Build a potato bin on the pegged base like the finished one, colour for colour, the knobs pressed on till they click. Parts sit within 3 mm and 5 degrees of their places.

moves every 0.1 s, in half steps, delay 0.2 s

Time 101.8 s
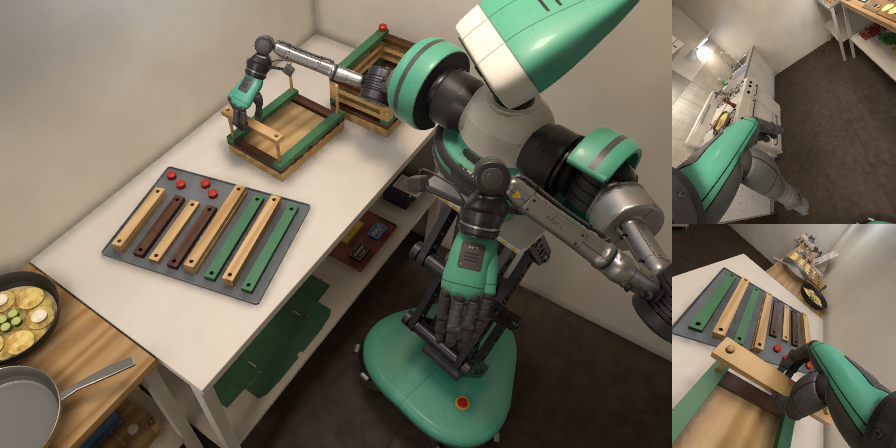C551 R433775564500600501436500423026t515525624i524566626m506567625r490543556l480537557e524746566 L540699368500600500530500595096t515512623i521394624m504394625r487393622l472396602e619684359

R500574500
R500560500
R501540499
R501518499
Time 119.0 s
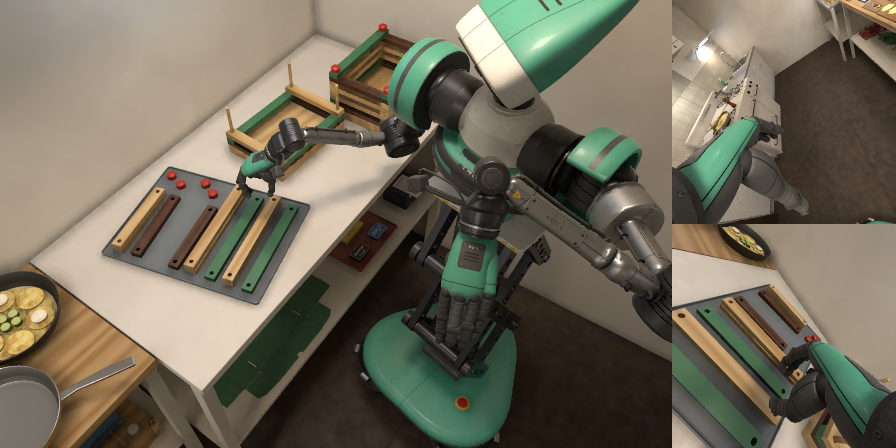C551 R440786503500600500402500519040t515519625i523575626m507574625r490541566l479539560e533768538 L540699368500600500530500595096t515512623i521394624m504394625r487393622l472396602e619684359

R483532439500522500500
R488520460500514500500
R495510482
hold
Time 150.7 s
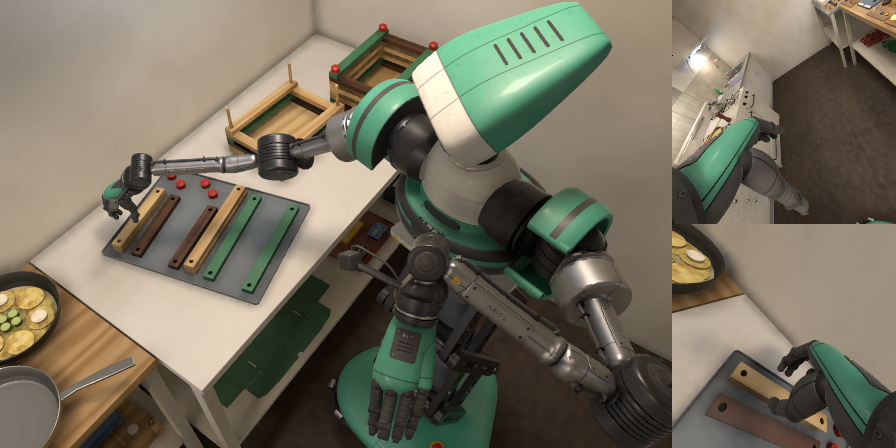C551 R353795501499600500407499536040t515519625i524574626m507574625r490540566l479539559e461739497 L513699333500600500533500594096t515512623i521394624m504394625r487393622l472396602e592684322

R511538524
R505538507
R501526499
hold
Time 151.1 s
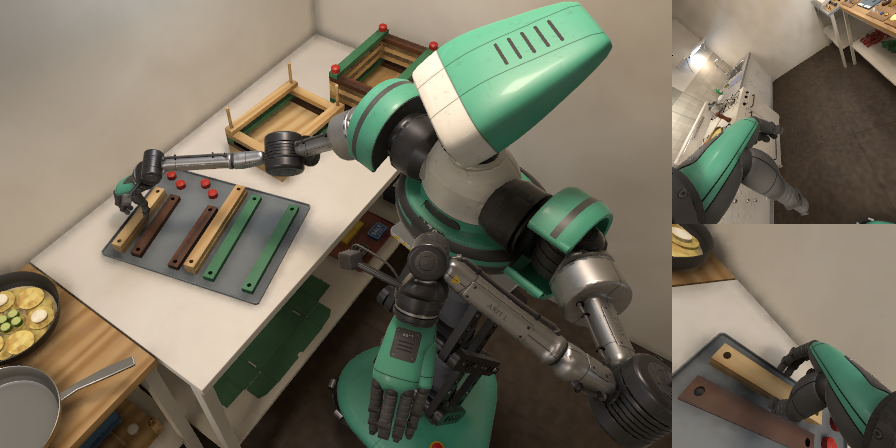C551 R356802508499600500407500536040t515519625i524574626m507574625r490540566l479539559e462741498 L514699334500600500533500594096t515512623i521394624m504394625r487393622l472396602e592684322

hold
hold
R500502500t500504499i500496499m500497500
R500506500t500506499i500494499m500495500
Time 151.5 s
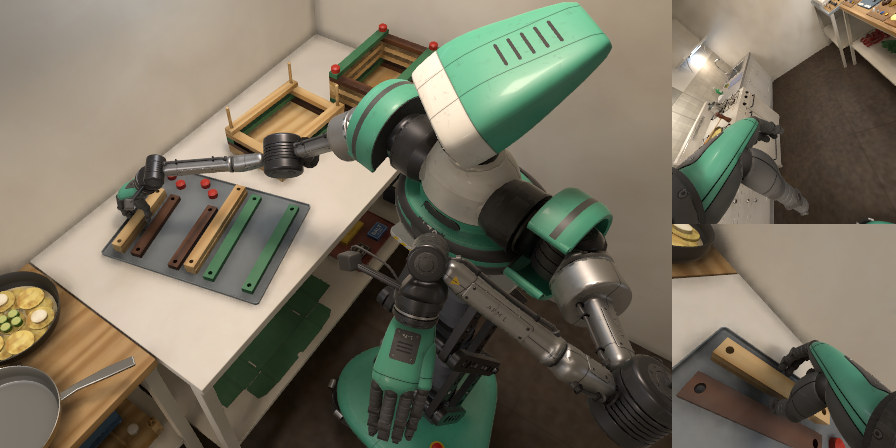C551 R355804507499600500407499536040t515519625i524574626m507574625r490540566l479539559e462741498 L513699333500600500533500594096t515512623i521394624m504394625r487393622l472396602e592684322

Ri500494500
Rt499504500i500496500m500495500
Ri500497500m500496500
Rt500503500i500499500
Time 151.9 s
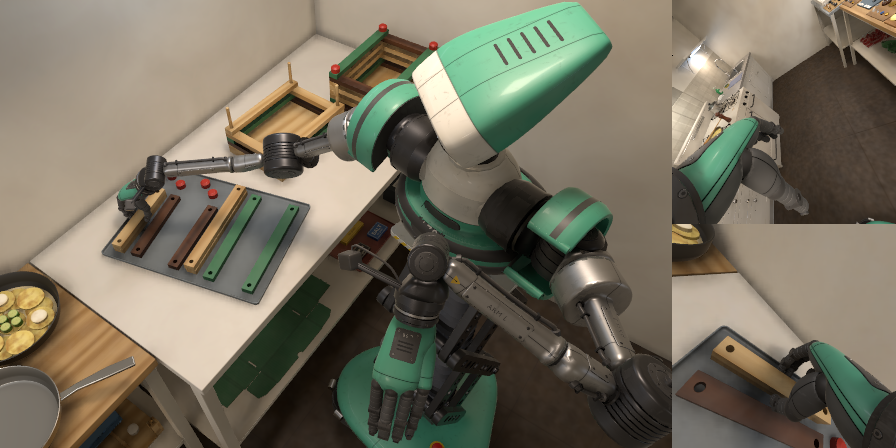C551 R355805507499600500407499536030t516524624i524569625m507570625r490540566l479539559e462740497 L513699334500600500533500594096t515512623i521394624m504394625r487393622l472396602e592684322

Rt501510498i499494499m499496498r500500499l500500499
Rt502522493i499488497m499490496r500500497l501500497
Rt503530489i498484495m499486494
Rt503527490i498486495m500488495r500500497
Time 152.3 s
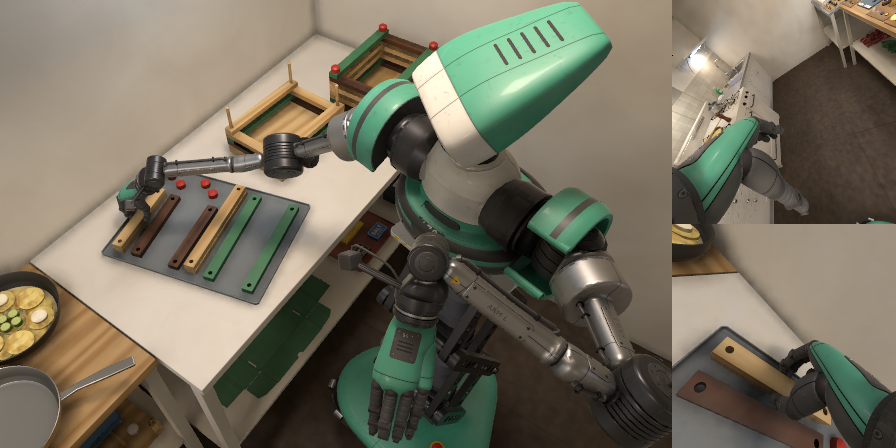C551 R356805507499600500407499536025t515526624i523567625m506567625r490540565l479539558e462740497 L513699334500600500533500594096t515512623i521394624m504394625r487393622l472396602e592684322

Rt503526491i498485495m500486495r500500497l501500498
Rt502524492m499487496l500500498
R500496500t502521493i499487496m499489496r500500497l500500498
R500482500t502519494i499489497m499490496r500500497l500500498
R504462504500502500500t501516496i499491498m500492497l500501498
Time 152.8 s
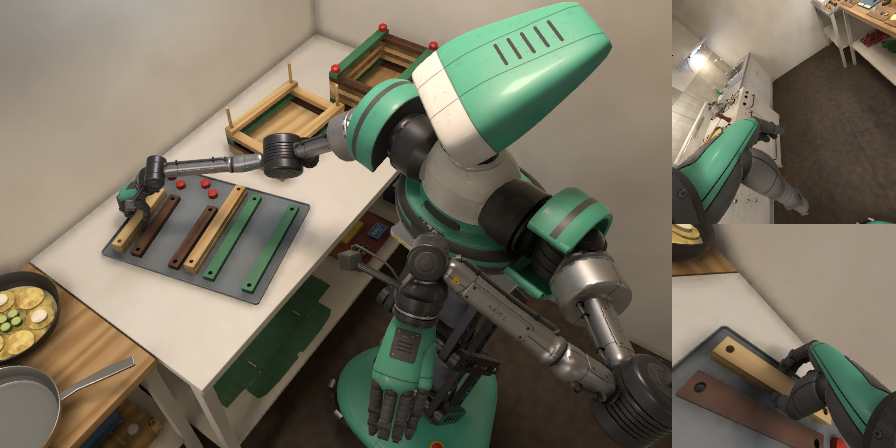C551 R356805507499600500407499536024t515527624i523566625m506566625r490540561l479539555e462740497 L513699334500600500533500594096t515512623i521394624m504394625r487393622l472396602e592684322

R522444520500508500500t501514497i499492498m500493498r500501498l500501498
R540430539500516500500t501513497m500494498r500501498l500501498
R557426554500524500500t501512497i499493498m500495498
R568428562500530500500t501511497i499494498r499501499l500501499
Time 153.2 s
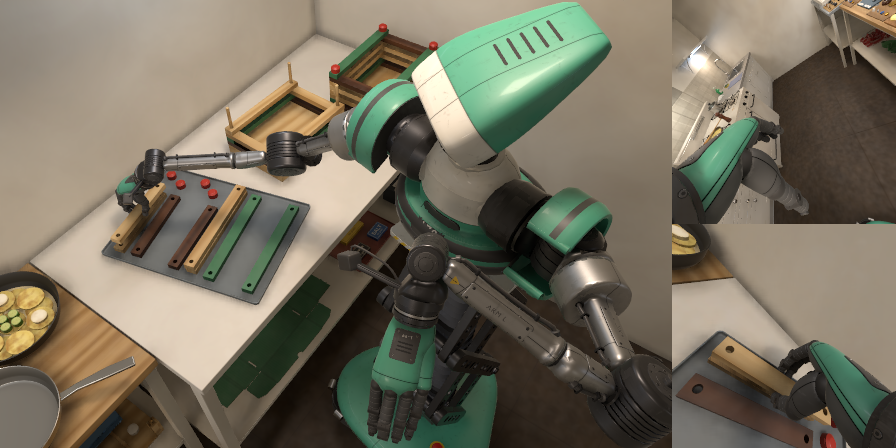C551 R358796510499600500408499540025t515526624i524566625m506566625r490540558l479540553e468743505 L513699333500600500533500594096t515512623i521394624m504394625r487393622l472396602e592684322

R573430566500532497500i499494499l500501499
R571430567500532497500t501513497r500502499
R571430567499532499500t501517496i499491498m499493498
R573432568500532500500t502518495m499492497
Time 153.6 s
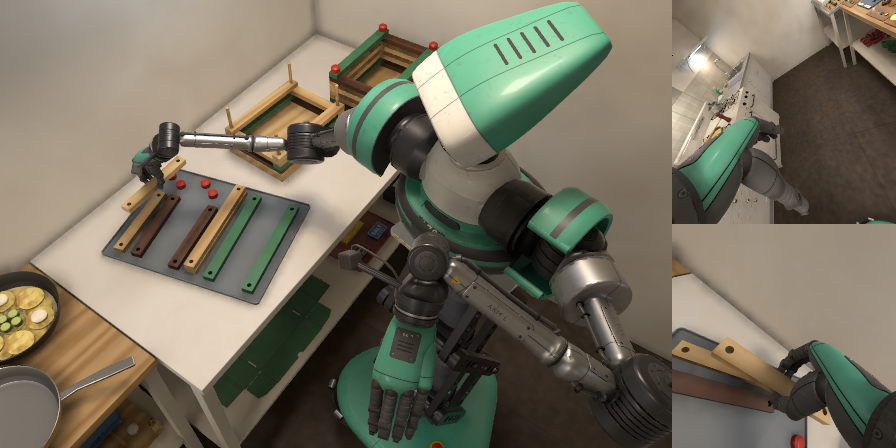C551 R371782522499600500417499556026t515526624i523566625m507566625r490541557l478541551e476746514 L514699334500600500533500594096t515512623i521394624m504394625r487393622l472396602e592684322

R574434570501532499500t502517495
R576440571500534497500t501515496m500493498e530500524
R582462577500536497500t501514497i499492498e535504521
R586482581500538497500t501513497m500494498e540512515
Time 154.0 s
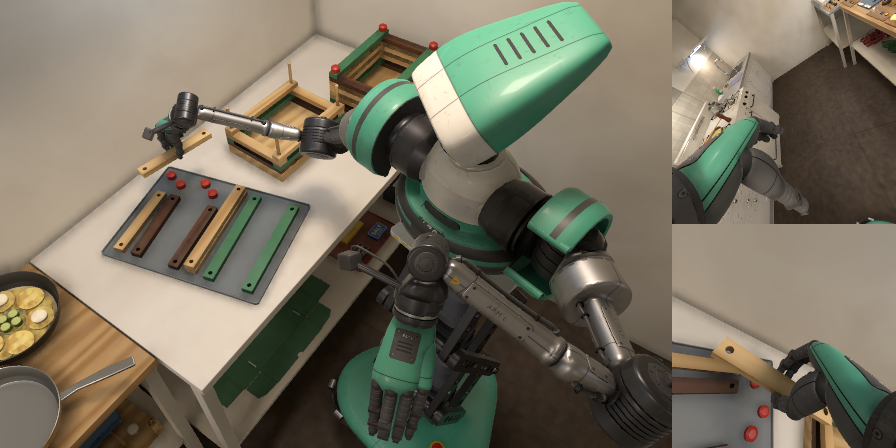C551 R388766538498600500435498576025t515526624i524566626m506566625r490542556l478541551e486747522 L513699334500600500533500594096t515512623i521394624m504394625r487393622l472396602e592684322

R588492582500540497500e542516511
R589498583500540497500t501512497i499493498m500495498e539514508
R588498585501538499500t501511497i499494498e540512506
R588498585501538499500e537508507
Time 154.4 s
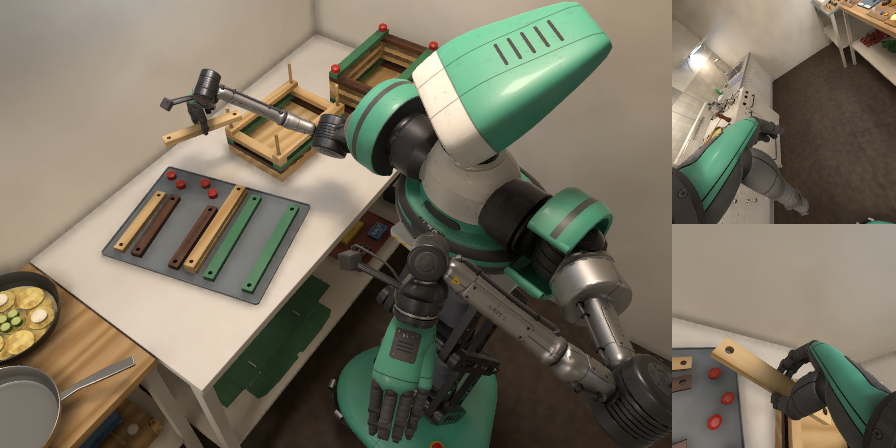C551 R406761555499600501458499591025t515526624i524566626m506566625r490542556l478541551e495751524 L513699334500600500533500594096t515512623i521394624m504394625r487393622l472396602e592684322

R589498583500540497500e532506507
R591500582499540499500t501514496i499493498m500494498r499501500e529504507
R589500583500540500500t502517496i499491498m500493498e527502509
R588500582501540499500t502518495m499492497e525500509
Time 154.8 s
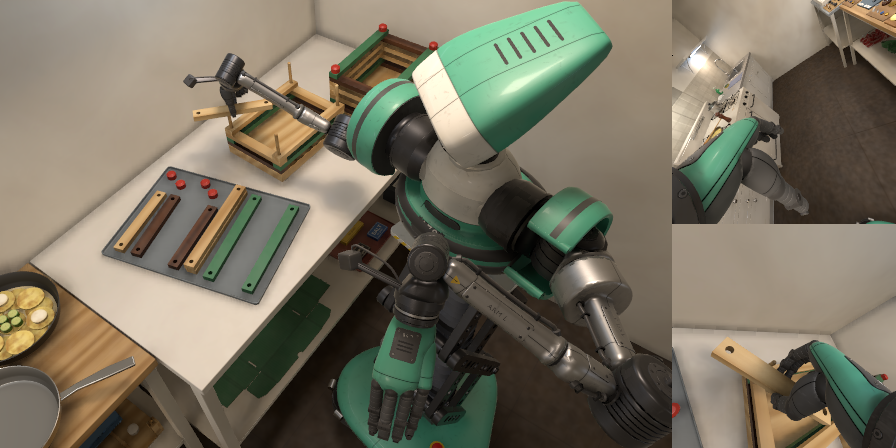C551 R425760573499600501486499599026t515526624i523566625m506566625r490542556l478541551e502752526 L513699334500600500533500594096t515512623i521394624m504394625r487393622l472396602e592684322

R588502582501540499500t502518495e520496510
R589502583501538499500e518492513
R589500583501538499500t501516496e515488516
R588500582501538499500m500493498e512486519
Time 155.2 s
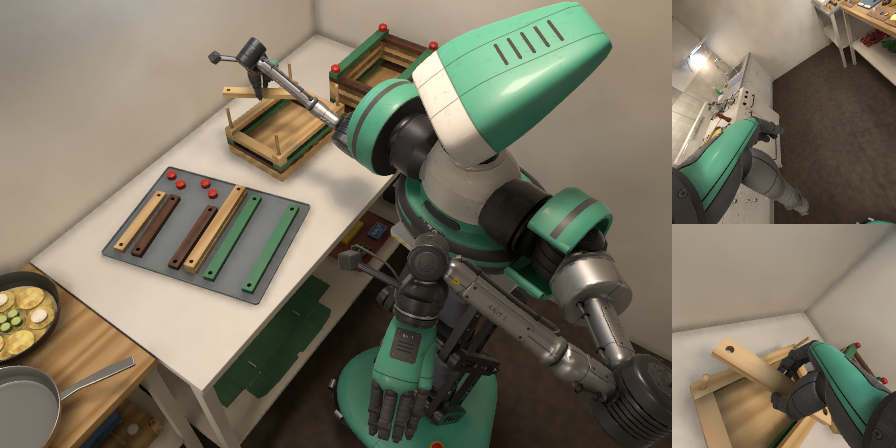C551 R442760589499600501511499599025t515526624i523566626m506566625r490543556l478541551e506752527 L513699334500600500533500594096t515512623i521394624m504394625r487393622l472396602e592684322

R588500582501540499500e508480521
R588502582500540500500t501515496i499492498m500494498e505476524
R580502575500536500500t501514497
R571506567501530499500t501513497
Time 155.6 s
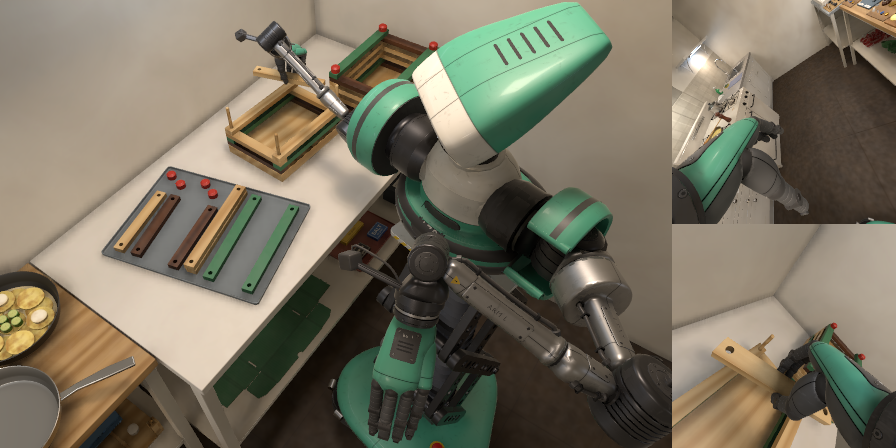C551 R463760609499600502542499591025t515526624i523566626m506566625r490543556l478541551e509747532 L514699334500600500533500594096t515512623i521394624m504394625r487393622l472396602e592684322

R554506551501524499500i499493498m500494498
R536506532501516499500t501512497m500495498
R516504515
Ri500494498
